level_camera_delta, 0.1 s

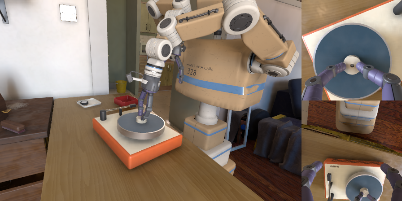R 91 132 726, -1 100 -1, 64 0 -77, 114, tips 0 -66 146, 0 65 147. L -19 242 548, -20 98 -7, -32 0 95, 18, tips 0 17 144, 0 -18 145. Base. Camera 356, 2 32 95, 100 -5 0

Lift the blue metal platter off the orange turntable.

R487512486496484501485t500508499i500490499 L500479500500500500485t500483492i500527487 B500500500
